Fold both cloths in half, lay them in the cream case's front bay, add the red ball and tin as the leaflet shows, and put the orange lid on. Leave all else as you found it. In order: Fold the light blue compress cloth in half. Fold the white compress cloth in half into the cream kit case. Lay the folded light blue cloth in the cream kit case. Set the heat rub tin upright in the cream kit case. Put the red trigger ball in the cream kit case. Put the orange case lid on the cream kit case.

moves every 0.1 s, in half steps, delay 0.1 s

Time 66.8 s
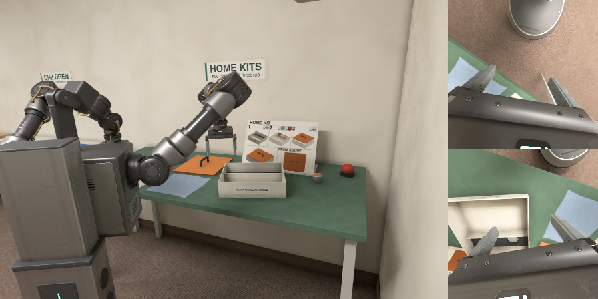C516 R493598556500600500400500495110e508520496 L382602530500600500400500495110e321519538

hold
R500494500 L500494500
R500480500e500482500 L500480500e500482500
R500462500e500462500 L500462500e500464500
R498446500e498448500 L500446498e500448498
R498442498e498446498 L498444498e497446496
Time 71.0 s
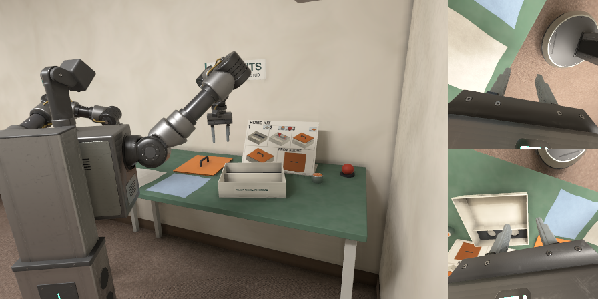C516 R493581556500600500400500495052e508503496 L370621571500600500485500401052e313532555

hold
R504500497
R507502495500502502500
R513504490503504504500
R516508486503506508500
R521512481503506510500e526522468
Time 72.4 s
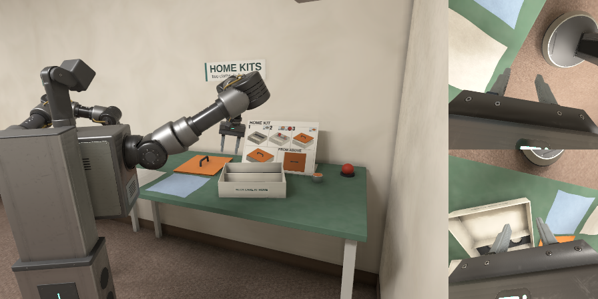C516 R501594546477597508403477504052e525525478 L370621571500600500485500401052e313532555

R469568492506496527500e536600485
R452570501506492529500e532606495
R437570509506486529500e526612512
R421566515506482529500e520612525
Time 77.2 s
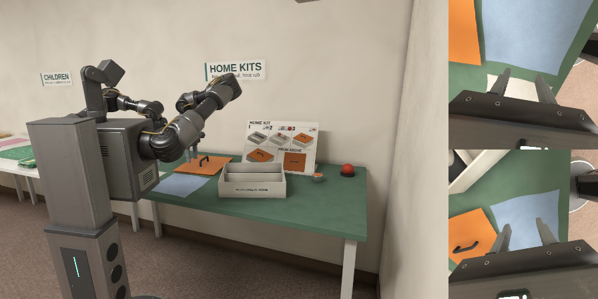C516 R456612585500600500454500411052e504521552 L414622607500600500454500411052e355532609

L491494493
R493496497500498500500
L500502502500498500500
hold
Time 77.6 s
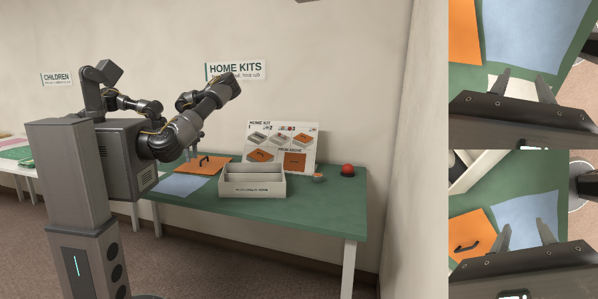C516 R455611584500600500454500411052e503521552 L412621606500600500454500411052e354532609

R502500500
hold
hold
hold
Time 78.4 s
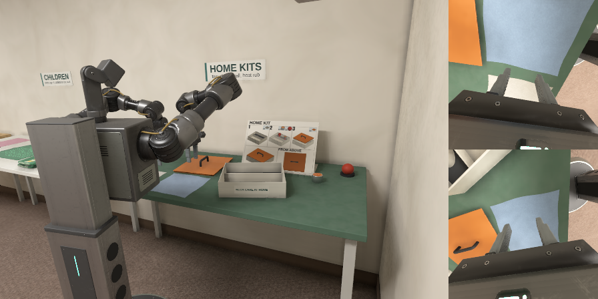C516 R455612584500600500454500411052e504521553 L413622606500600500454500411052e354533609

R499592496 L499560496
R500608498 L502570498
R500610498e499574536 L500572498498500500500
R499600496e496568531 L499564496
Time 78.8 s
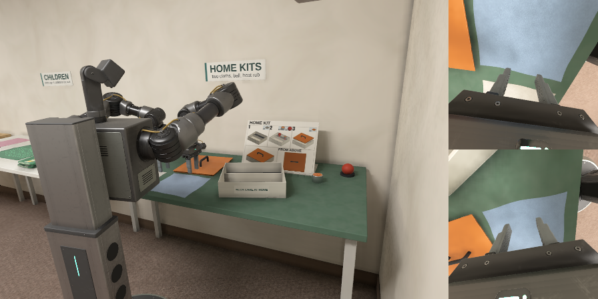C516 R455631583500600499454499411052e504534559 L413634605500600500454500411052e356541611

R499580496 L499556496
R500564498 L500552498
R500552500 L500550500
R500546500 L498546500
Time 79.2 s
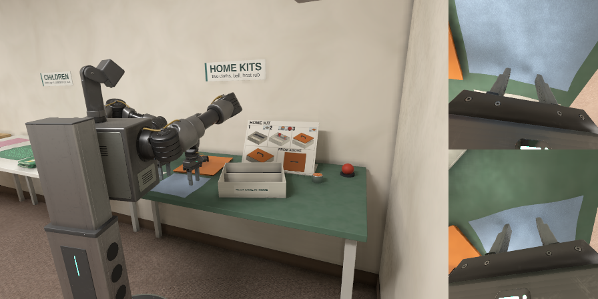C516 R455644583500600500455499411052e504544563 L413644605500600499455499411052e358548612

R500528500 L500530500
L500512500
hold
hold
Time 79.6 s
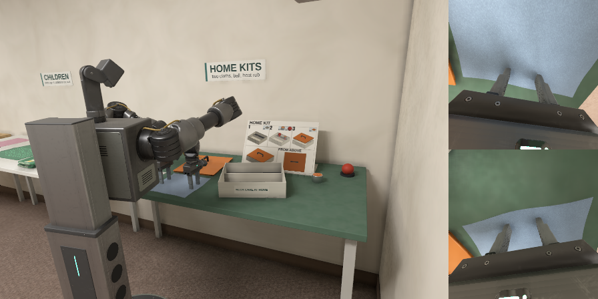C516 R455647583500600500454500411052e504547564 L413647605500600500455500411051e358551612

R500506500500500500493 L500506498500500500493
hold
L500506498498500500493
R500506500498500500493 L502506502498500500493
hold
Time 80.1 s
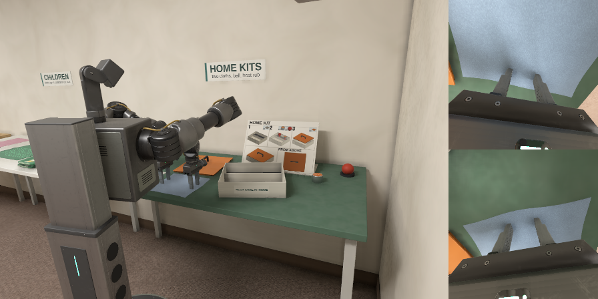C516 R455647583500600500454500411040e503547564 L412647605500600500455500411039e358551612

R500506500500500500493 L500506500500500500493
hold
R500506500500500502493 L500506498498500500493
hold
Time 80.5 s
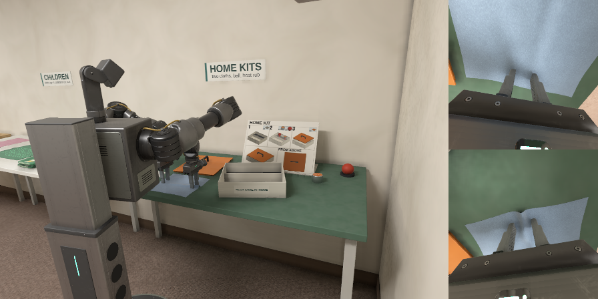C516 R455647583500600500454500411027e503547564 L413647605500600500455500411026e358551612

R502506502500500500493 L500506500500500500493
L500506500
R502506500500500500493 L500506500500502500493
hold
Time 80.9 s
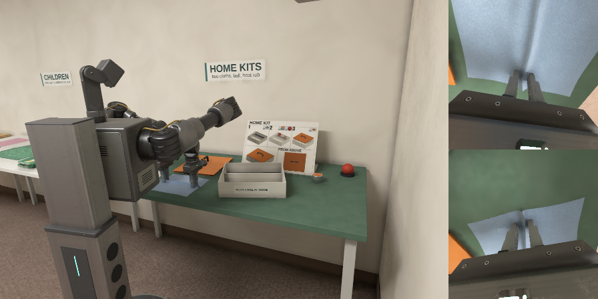C516 R455647583500600500454500411015e503547564 L412647604500600500455500411013e358551612

R502506502498500500494 L500506502498500500495
hold
R500506500500500500497 L500506502500500500497
L500506500500500500500
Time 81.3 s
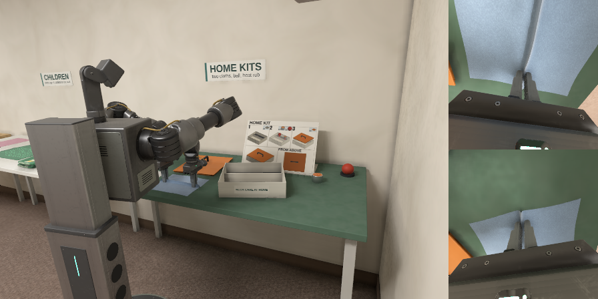C516 R455647583500600499454500411003e503547564 L413647605500600500455500411002e358551612

R502506500500500500497
hold
L500506500498500500497
hold
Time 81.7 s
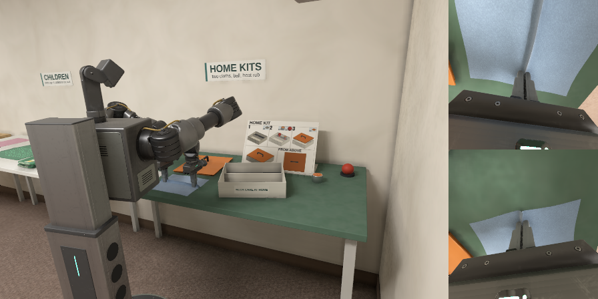C516 R455647583500600500454500411002e503547564 L413647605500600500455500411002e358551612

hold
R497484492 L495482493
R492458483 L492456483
R486424472e499436482 L486424472
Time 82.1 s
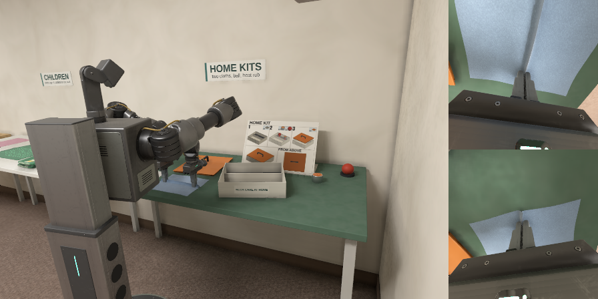C516 R454646582500600500454500411002e504545563 L412646604500600499455499411002e357548612

R480402462e497420476 L480404462
R478392459e494412471 L478392459
R480394462e495414466 L480394462e477408481
R488414475e497430466 L486412476e484412474
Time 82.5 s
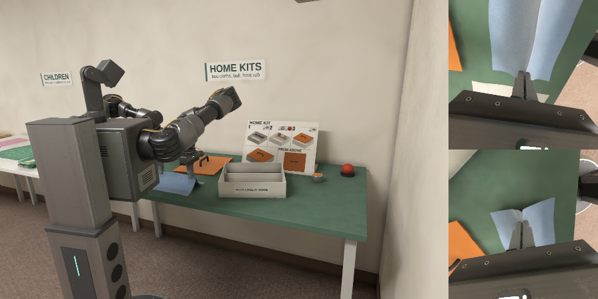C516 R451628576500600500454500411002e503529558 L409628597500600500455500411002e353534610

R497438494 L497438492e491434477
R511488523 L511488523
R525534549 L525534549
R533566564 L534566566500500500500
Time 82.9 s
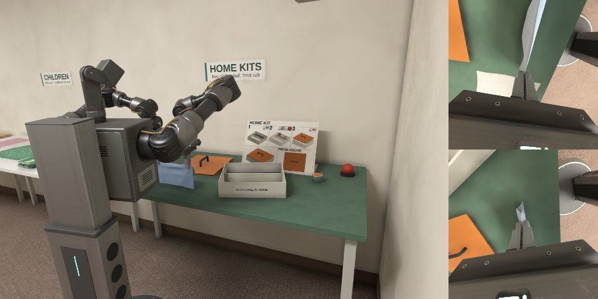C516 R451619576500600500454500411002e503526556 L409619597500600500455499411002e353529608

R536572570 L536572570
R534570566 L534570568
R533568564 L533568564
R534568566e493548523 L532568566
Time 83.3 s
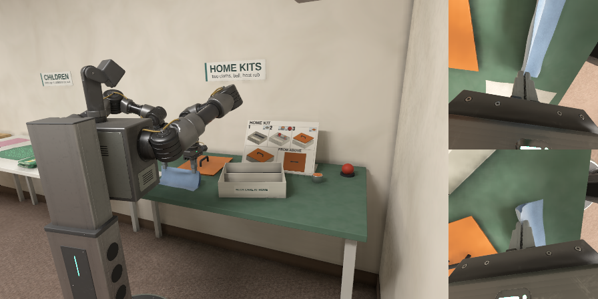C516 R458632588500600499454499411002e504537560 L415632610499600499455499411002e360539609

R533568564 L531568564
R528560557 L528558557
R522544541 L522544543
R514524524 L512524525
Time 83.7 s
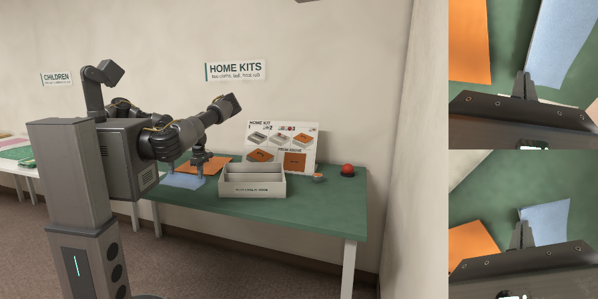C516 R463644599500600499454499411002e502545564 L421644621499600499455499411002e367548607

hold
hold
hold
hold
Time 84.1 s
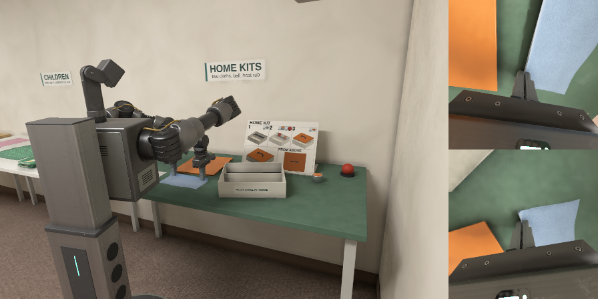C516 R464646602500600500454500411002e502546565 L422646623500600500455500411002e368550607

R500500500500500500520 L500500500500500500520
R500498500 L500498500
R498496500 L500496500
L500496500
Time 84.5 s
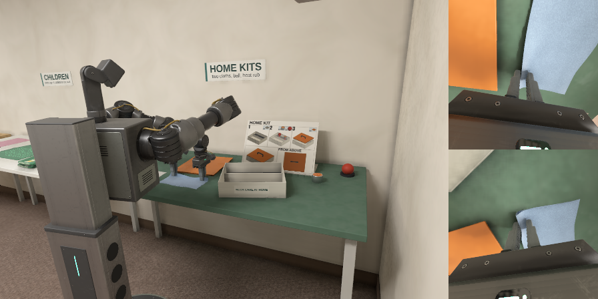C516 R464645602500600500454500411022e502546564 L422645623500600500455500411022e368550607

hold
hold
R500474500 L500474500
R500446500 L498446500
R493412505 L493412505
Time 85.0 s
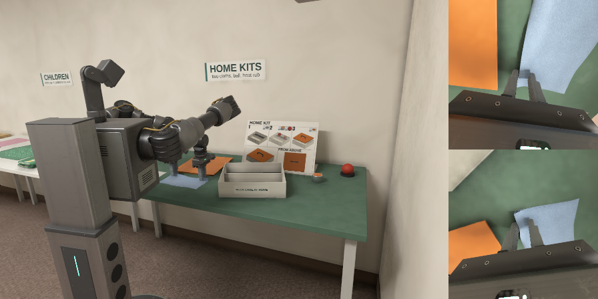C516 R464643602500600500454500411022e503543564 L422643623500600499455499411022e367546607

R481400511e484430488 L484400512
R454412531500502500500 L459412536500504500500
R428440549500506500500 L432442558500506500500
R408472564498508500500 L412472577500508500500
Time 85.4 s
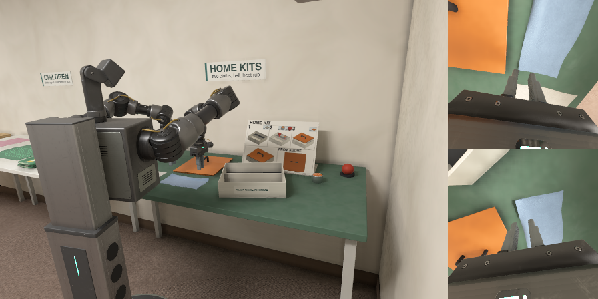C516 R459626605500600500454500411022e496533565 L417626627500600500453500412022e360535608

R401488571498510500500 L407488584498508500500
R399496571500508500500 L407494584498510500500
R399496569502508500500e386506549 L408496580500508500500
R399494571502508500500 L406494580502508500500
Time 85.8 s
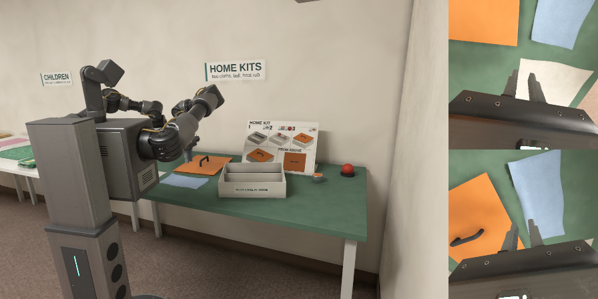C516 R441624618500600499449499414022e476534575 L400624643500600499448499414022e348533612

R399494571500508500500 L407494582502508502500
R401496569500508500500 L409494582500508502500
R406498564502508500500 L414496577500508500500
R425496553502506500500 L430496561500506500500
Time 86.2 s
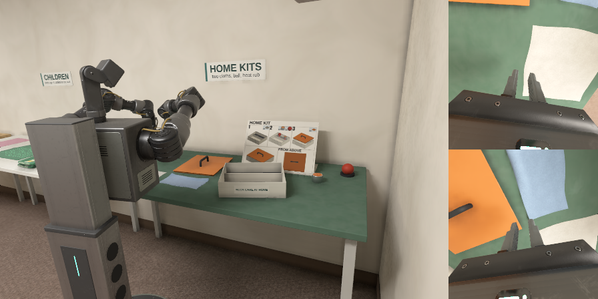C516 R422623631500600499444499417022e452537581 L383623658500600499444499417022e341534614

R445496540502504500500 L448496544500504500500
R471498522 L473498524
R489500510
L500500500
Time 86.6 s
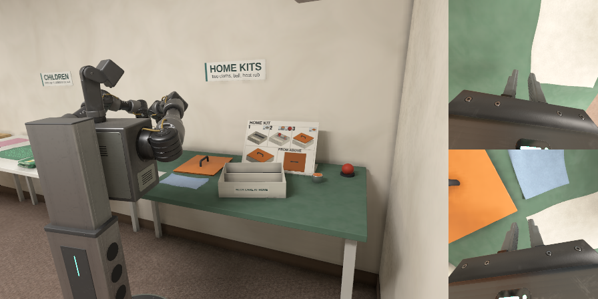C516 R412622638500600499442500418022e439541582 L374622665500600499442499419022e339535614

hold
hold
B496500503
B483500513
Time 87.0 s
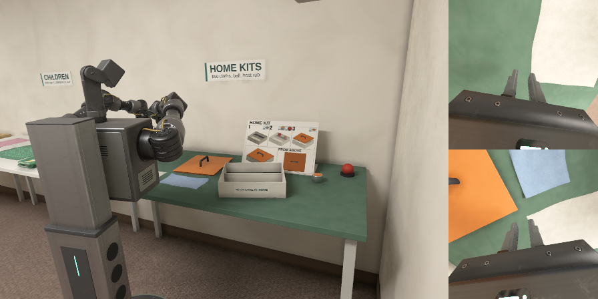C516 R413622638500600500442500418022e439540582 L374622665500600499442499419022e338535614

B467499525
R495494491 L495494491502500500500 B455499535
B450498538
L494490485 B453499535
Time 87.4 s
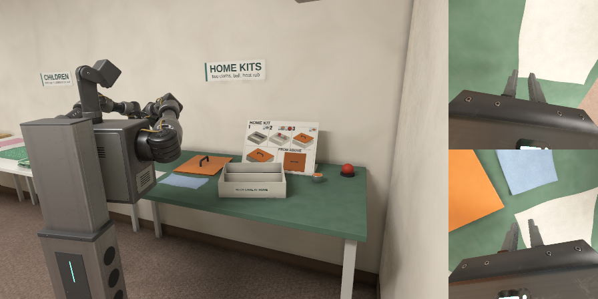C516 R398623628500600499448499414022e428540571 L358623653500600499448499415022e323534594

B464499526
L507506509 B482500512
L509518521
R506510513 L506512515
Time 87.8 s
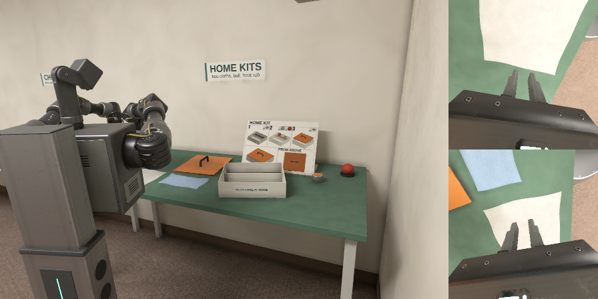C516 R387621614500600500454501411022e420541564 L344621636500600500454500411022e317535582

hold
hold
hold
hold
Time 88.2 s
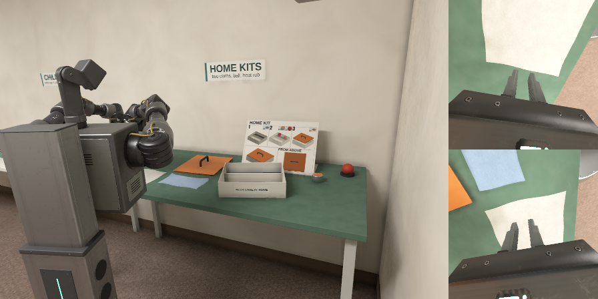C516 R387622615500600500454500411022e421540564 L345622638500600500454500411022e317535583

hold
R500502502
hold
hold
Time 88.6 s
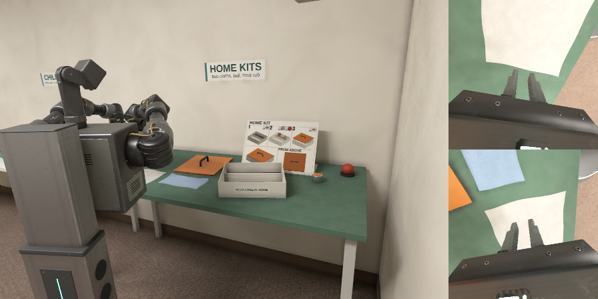C516 R387622616500600500454500411022e421540564 L345622638500600499454499411022e317535583

hold
R500528500500500500530 L500528500500500500530
R502556498 L499556496
R501582496500498500500 L499584492500498500500e486558516
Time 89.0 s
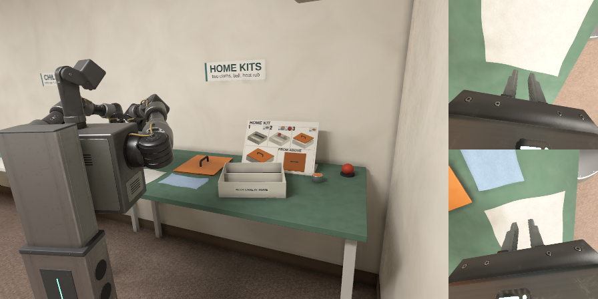C516 R387625616500600500454500411025e421543565 L345625638500600500454500411022e317537584

R500588498 L499588494e486564516
R500580498 L499580496
R500566498 L500566498
R502552498 L500554498
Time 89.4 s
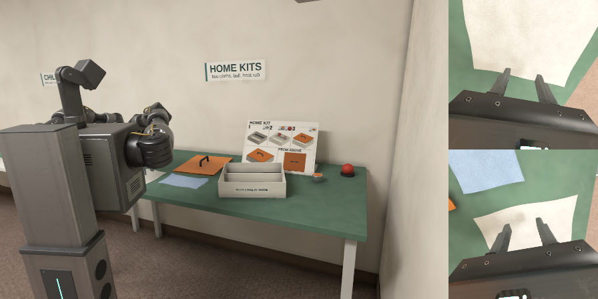C516 R387640615500600499455500411052e422553567 L345640637500600499454499411052e315548586

R500546498 L499546496
R500530500 L500528500
L500512500
hold
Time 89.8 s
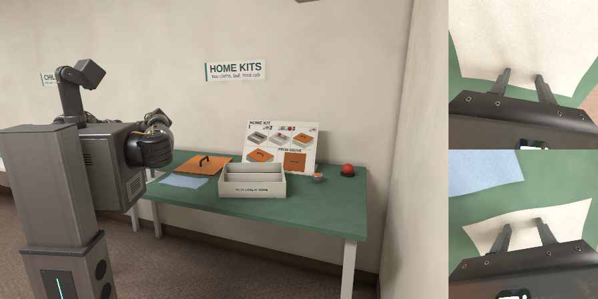C516 R387647615500600500454500411052e421557567 L345647636500600500454500411052e316552587

hold
L500506500
R500508500 L500508500
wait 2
R500508500498500500493 L500508500500500500493
hold
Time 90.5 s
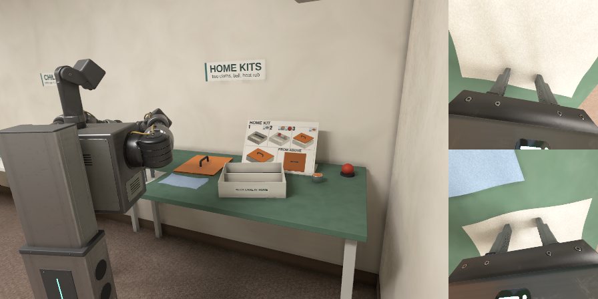C516 R387647615500600500454500411052e421557567 L345647636500600500454500411052e316552587

L500508500498500500493
R500508498500500500493 L500508502498500500493
hold
R500508500498500500493 L498508500500500500493
